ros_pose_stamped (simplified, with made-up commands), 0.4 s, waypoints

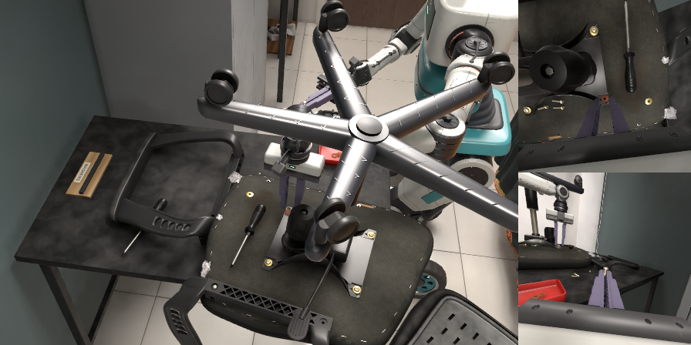R 453 168 827, 59 81 0, 81 -59 0, 4. L 427 589 858, 0 0 -100, 99 -13 0, 23. Base. Camera 338 1448 1845, 13 -69 -72, -98 -21 2
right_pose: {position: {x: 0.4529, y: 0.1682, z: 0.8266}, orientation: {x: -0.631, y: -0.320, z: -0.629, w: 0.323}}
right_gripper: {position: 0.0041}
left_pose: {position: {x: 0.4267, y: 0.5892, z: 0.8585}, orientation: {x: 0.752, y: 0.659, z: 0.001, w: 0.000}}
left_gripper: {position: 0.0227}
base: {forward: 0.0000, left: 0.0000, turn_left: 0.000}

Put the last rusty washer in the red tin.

right_pose: {position: {x: 0.4530, y: 0.1683, z: 0.8267}, orientation: {x: -0.631, y: -0.320, z: -0.629, w: 0.323}}
right_gripper: {position: 0.0000}
left_pose: {position: {x: 0.4295, y: 0.5901, z: 0.8456}, orientation: {x: 0.752, y: 0.659, z: 0.001, w: 0.000}}
